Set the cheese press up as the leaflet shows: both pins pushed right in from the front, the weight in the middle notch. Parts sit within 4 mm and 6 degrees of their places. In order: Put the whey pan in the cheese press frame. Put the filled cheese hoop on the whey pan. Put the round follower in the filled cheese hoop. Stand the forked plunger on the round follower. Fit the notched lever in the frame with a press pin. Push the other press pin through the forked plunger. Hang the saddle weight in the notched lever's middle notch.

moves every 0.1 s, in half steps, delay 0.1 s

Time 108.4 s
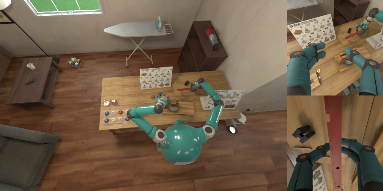C566 R657843432493599516512516402021t500482645i512520646m488520646e695791358 L549758364535557574590500457045t500532645i512469647m488470647e472773325

R460428502533494513500
R460428502533494513500
R460428500533494513500
R461426498534494511500
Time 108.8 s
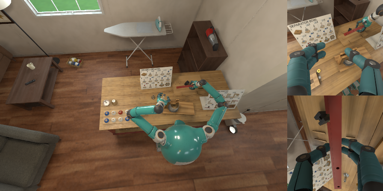C566 R649829433485592536513538409021t500482645i512520646m488520646e702787352 L549758364535557574590500457045t500532645i512469647m488470647e472773325

R460426496534494511500
R460428496534496511500e516480481
R460428496534496511500
R462428495535494508500
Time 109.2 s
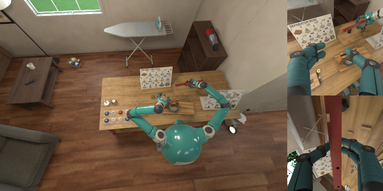C566 R639810433476576560513564424021t500482645i512520646m488520646e706784348 L549758364535557574591500457045t500532645i512469647m488470647e472773325

R459430494535494508500
R459426494535494508500
R461426493535494508500
R461428493535494508500
